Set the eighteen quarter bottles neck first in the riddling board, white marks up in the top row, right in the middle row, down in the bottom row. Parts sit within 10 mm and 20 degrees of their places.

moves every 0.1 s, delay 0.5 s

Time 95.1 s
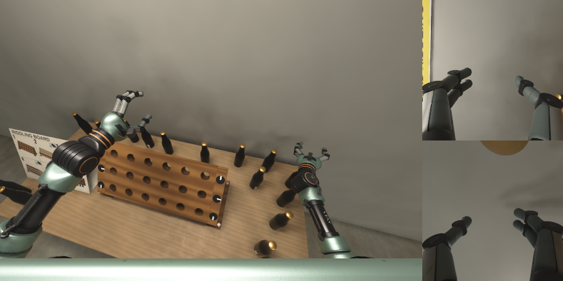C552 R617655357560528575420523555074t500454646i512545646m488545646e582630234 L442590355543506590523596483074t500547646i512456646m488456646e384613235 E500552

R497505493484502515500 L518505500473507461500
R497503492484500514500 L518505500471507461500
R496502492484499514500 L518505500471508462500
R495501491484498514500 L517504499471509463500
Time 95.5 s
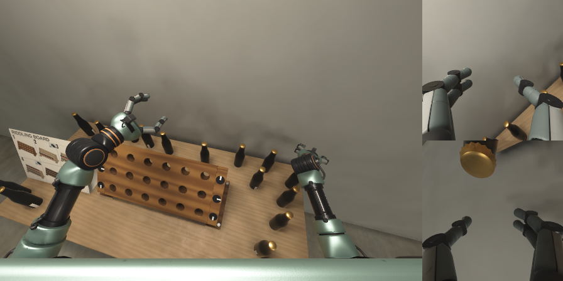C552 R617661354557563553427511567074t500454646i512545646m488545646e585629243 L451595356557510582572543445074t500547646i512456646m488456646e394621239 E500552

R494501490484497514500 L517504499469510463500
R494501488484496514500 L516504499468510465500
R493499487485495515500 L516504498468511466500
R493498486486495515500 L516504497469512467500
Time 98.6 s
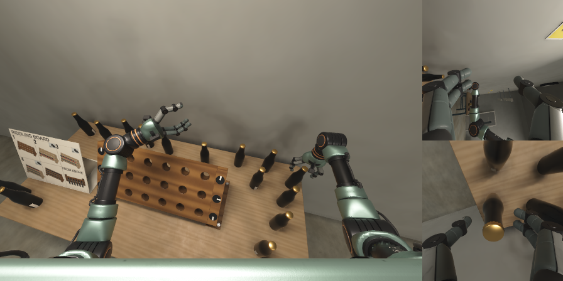C552 R609682340500600499413500549074t500454646i512545646m488545646e595620262 L472600355587483547487402488074t500547646i512456646m488456646e418630250 E500552

Rt500511497i500492498m500493498
Rt500524492i500484495m500484495
R500499499t500534486i500476492m500476492
R499488499t500532487 L502500501500501500500
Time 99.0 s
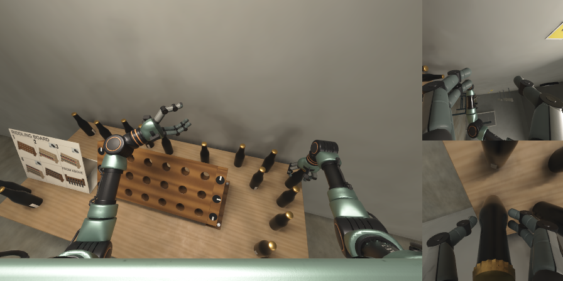C552 R609690340500600500413500549049t500466645i512533647m488532647e593620263 L472599354587483547487402488074t500547646i512456646m488456646e418630250 E500552

R496474499500499501500t500534486i500473492m500474492 L503500503
R485462502501497506500 L503500503500501501500
R472456503503494510500t500533487 L502500503500501501500
R462454504504492513500 L502501503500501501500
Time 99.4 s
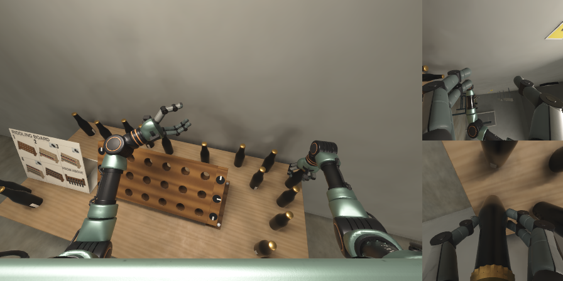C552 R609690340500600500413500549045t500469645i512531646m488530646e593620263 L472600355587483547487402488074t500547646i512456646m488456646e418630251 E500552

R457456505506490515500 L502501503500501501500
R454457509509489515500 L503501503499501501500
R453458512511489514500 L503501504499501501500
R453459516514490513500 L503500503500501501500
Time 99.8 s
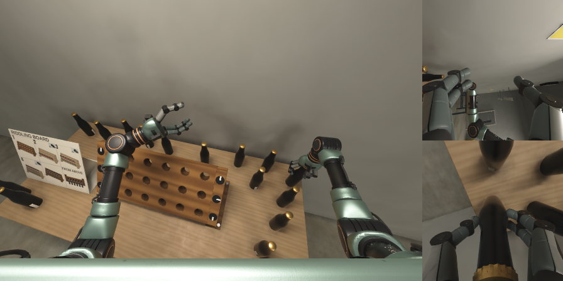C552 R604680340494600500412495547044t500469645i512531646m488530646e595619261 L473600356588484545488401488074t500547646i512456646m488456646e419630253 E500552

R453460519517492513500 L503500503500501501500
R453461518519493513500 L503501503500501501500
R452462516519494514500 L504501504499501501500
R452464514518496514500 L504501503499502501500
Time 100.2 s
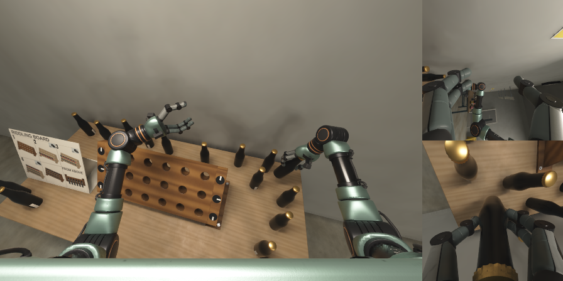C552 R586662344474596508409473532044t500469645i512531646m488530646e597619260 L475601358589485544489401490074t500547646i512456646m488456646e422630255 E500552

R450465513517498516500 L504501504
R448465512517499517500 L504501504500501501500
R449465511517501518500 L505501504499501501500
R451464510516503520500 L505500504499502501500
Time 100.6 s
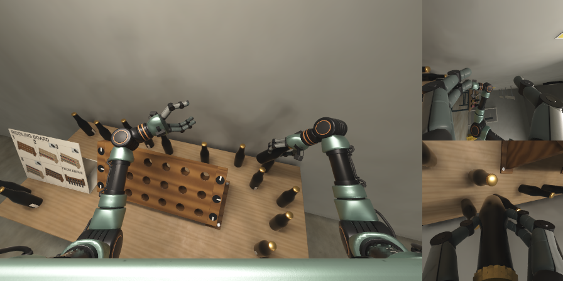C552 R566646352456586527413451512044t500469645i512531646m488530646e594621260 L477602360589487543490401490074t500547646i512456646m488456646e424629258 E500552

R452463509515504523500 L505500505500502502500
R452461507514505526500 L506500505
R454460506512507527500 L507498505500501501500
R461463504509507526500 L508498506501501501500
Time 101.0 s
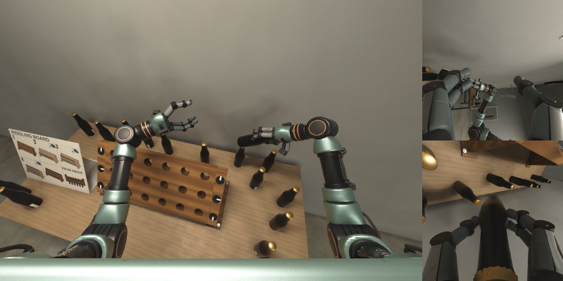C552 R544632359438565544427432495044t500469645i512531646m488530646e585625259 L479603362590488541491401491074t500547646i512456646m488456646e426629261 E500552

R468466502507506525500 L507497506502500501500
R476473500504505521500 L507496505502499501500
R485480499502504515500 L506496503502499501500
R492489498501502509500 L504496501
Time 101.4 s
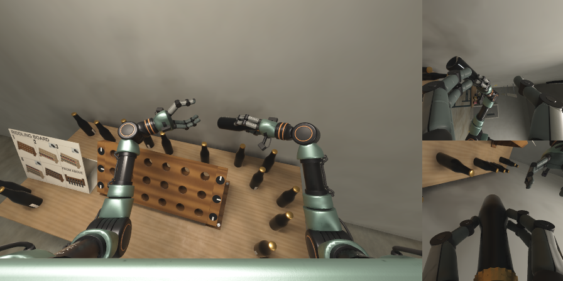C552 R524616363425530559452414484044t500469645i512531646m488530646e569631255 L482603365592490539493401492074t500547646i512456646m488456646e429628265 E500552

R498495498
R500498499
hold
L500499499
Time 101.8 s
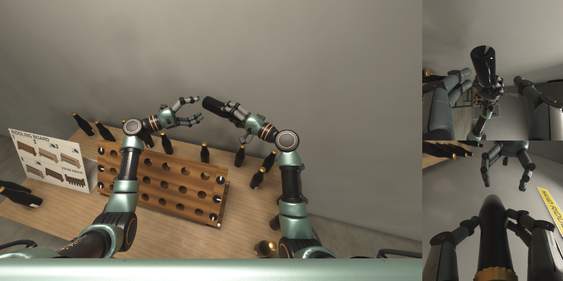C552 R512603365426501567480404480044t500469645i512530646m488530646e554632251 L485602368592490539494401490074t500547646i512456646m488456646e432627268 E500552

R500498498
R500498497
R500497497501500501500
hold
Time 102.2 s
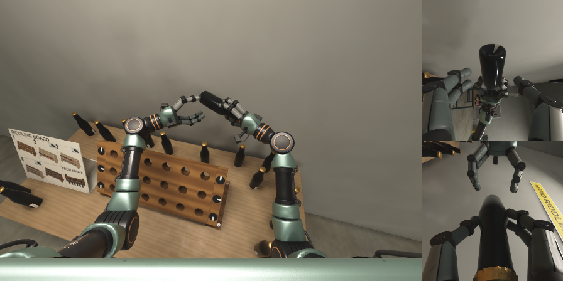C552 R510601365426497568485403479044t500469645i512530646m488530646e552632251 L486602368592490539494401489074t500547646i512456646m488456646e432627268 E500552

R500498498
hold
hold
R499497500513500490500 L510498502
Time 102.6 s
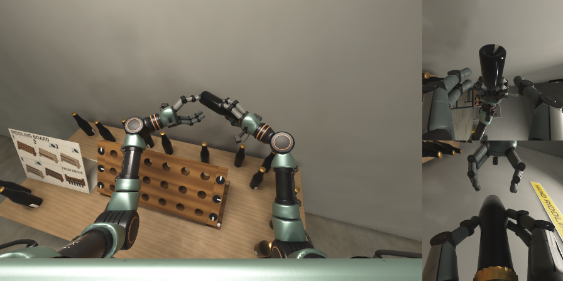C552 R510601365426497568485403479044t500469645i512530646m488530646e552632251 L486602368592490539494401489074t500547646i512456646m488456646e433627268 E500552

R499497501525501480500 L521497505
R499498501530502477500 L528496508
R500499501529502477500 L527497509500501500500t500496500i500504500m500504500
R500499501530502477500 L521496507t500488500i500512500m500512500
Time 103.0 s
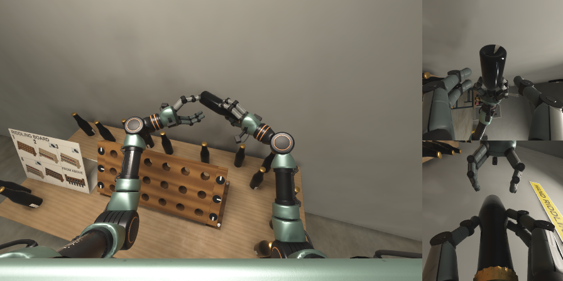C552 R510601365426497568485403479044t500469645i512530646m488530646e552632251 L486602368592490539494401489074t500547646i512456646m488456646e432627268 E500552

R499498500528502478500 L513497504i500512500m500512500
R499498499518502486500 L507498502t500488500i500512500m500512500
L504498500t500488500i500512500m500512500
Lt500497500i500504500m500501500
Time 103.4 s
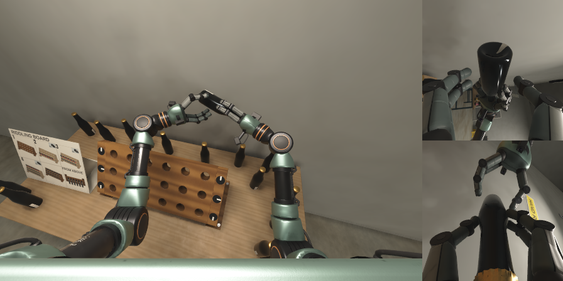C552 R510601366426494567457427446044t500469645i512531646m488530646e551632251 L495601372592490538494401489073t500546646i512456646m488456646e441625272 E500552

Lt500487497i500508498m500509498
Lt500475491i500517495m500518495
R499499498500499500500t500525491i500479494m500480494 Lt500466486i500525492m500526492
R500499497t500509498i500493499m500493499 Lm500526492
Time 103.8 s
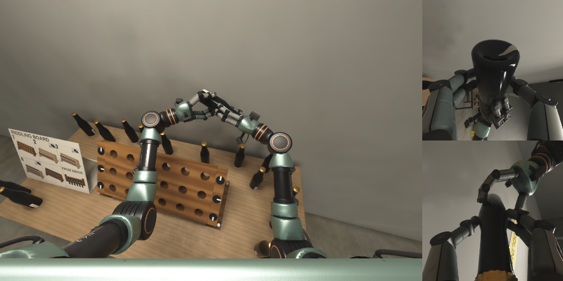C552 R510601366426491567443455431044t500469645i512531646m488530646e552632251 L500600374592490538494401489049t500534646i512468647m488467647e445624274 E500552

R503498495t500499500i500501500m500501500 L499499499t500467487i500527492m500529492
R510498489t500498500i500502500m500502500 L495498503m500529491
R519499481t500498500i500503500m500504500 L489498508501499500500
R528503472499499499500t500496500i500505500m500506500 L483498509503500500500
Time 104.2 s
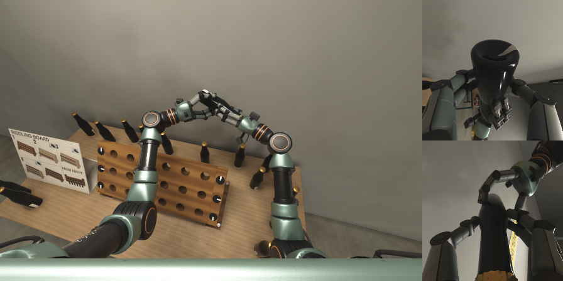C552 R510601366426492567443455432044t500469645i512531646m488530646e552632252 L500600374592490538494401489047t500532645i512469647m488467646e445624274 E500552

R532505467498498497500t500488500i500513500m500513500 L479502504506502501500
R525510471496497491500t500488500m500512500 L480514483514504505500
R515516479495496485500t500491500 L484525459521506508500
R508523488496496479500 L488531446525507508500
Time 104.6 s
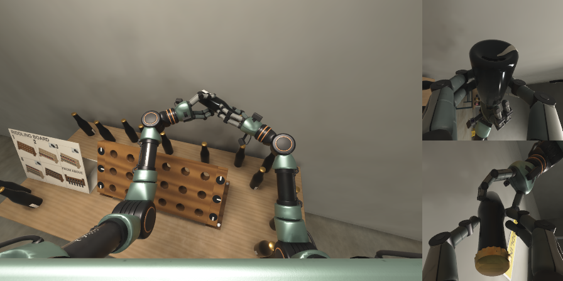C552 R514601362426492567443455431048t500467645i512532646m488531647e558633248 L497601376592490538494401489046t500531645i512469647m488467647e443623275 E500552

R506528494498496475500 L490530442526507508500
R508530499498497473500 L492530442526507508500
R511531500498497474500 L494529443525507508500
R514531500497498475500 L495528444525507507500
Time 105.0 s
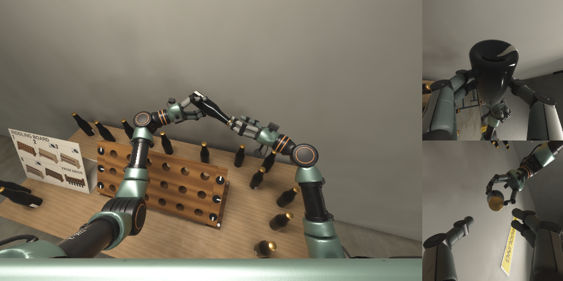C552 R524605351423504564441458431072t500455645i512544647m488544647e576632240 L489607370594490532500404471046t500531645i512469647m488467647e435625272 E500552

R515531499495498476500 L495528442526507508500
R516530497494498477500 L495528441527507508500
R516529496493498478500 L495527443527507508500
R517528496491499479500 L495528443528507509500
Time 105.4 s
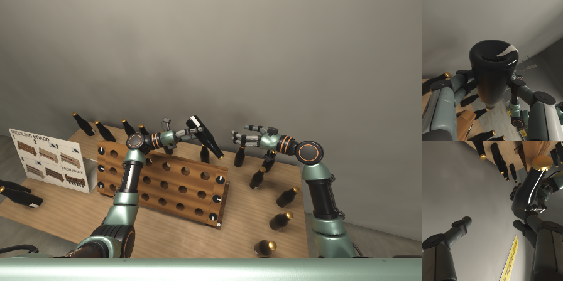C552 R528619350427535559433480429074t500454645i512545646m488545647e580631243 L486621346598493519506422438046t500531645i512469647m488467647e430631255 E500552

R519528496490500480500 L494529442530508509500
R520528494489500481500 L494528444530509509500
R520527493488501481500 L494528444530510510500
R520525491487501482500 L494528446531511510500
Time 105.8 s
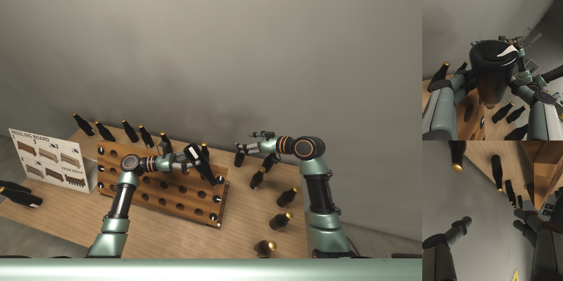C552 R535633350442561553431497428074t500454645i512545646m488545647e576631247 L484633322600500508507452412046t500531645i512469647m488467647e425633238 E500552

R519523491488502484500 L494527450531511509500
R518520491488502486500 L494526457531512509500
R516518490488502487500 L494525462532512509500
R515515491489502488500 L494523469532512509500
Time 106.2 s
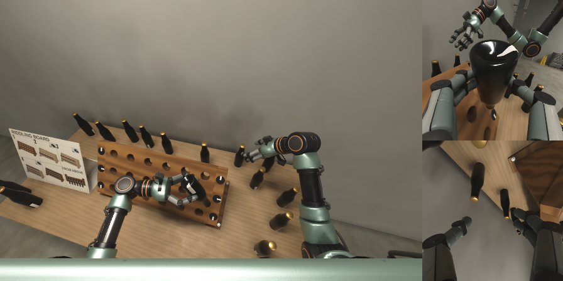C552 R544646348462583541432505427074t500454645i512545646m488545647e570631252 L482646298599513499499495400046t500531645i512469647m488467647e420631220 E500552

R513513491490502489500 L494522475531511509500
R512511491492502490500 L495520481529511509500
R509508492494502492500 L495516486524509508500
R507506494495501494500 L496512490519507506500
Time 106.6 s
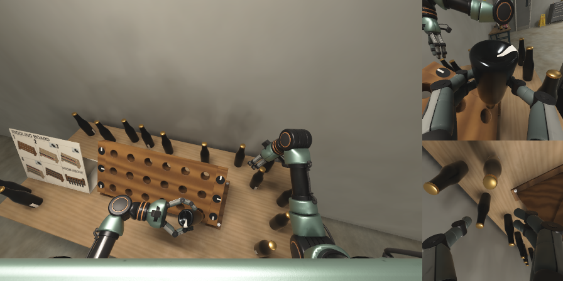C552 R552656344482595526431507428074t500454645i512545646m488545647e564631256 L479659280596528492481539410046t500532645i512469647m488467647e418626206 E500552

R505504496496501496500 L497509493514506504500
L499504496508504502500
hold
R501499499
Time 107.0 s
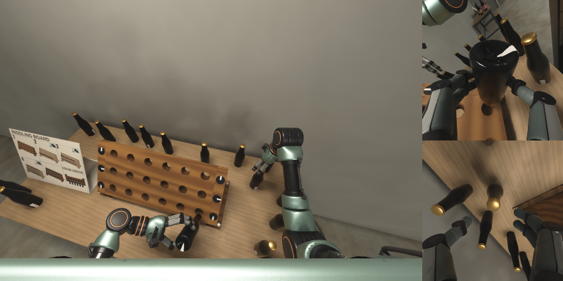C552 R557661340496599515430508429074t500454645i512545646m488545647e560631257 L477668271590544493462568437046t500532645i512469647m488467647e417622199 E500552

hold
hold
hold
hold
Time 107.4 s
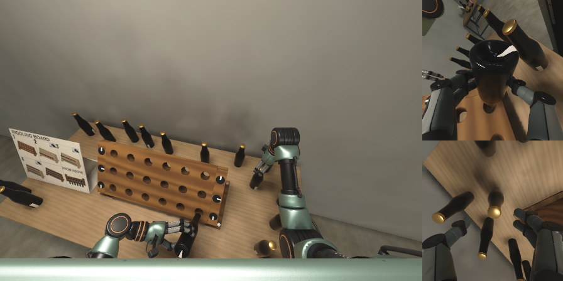C552 R559662340500599511430508429074t500454645i512545646m488545647e559631258 L476671270588548494456574448046t500532645i512469647m488467647e418621197 E500552

R501500499 L500498499
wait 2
R500499499
hold
R499504499499500500500 L501500501501499501500
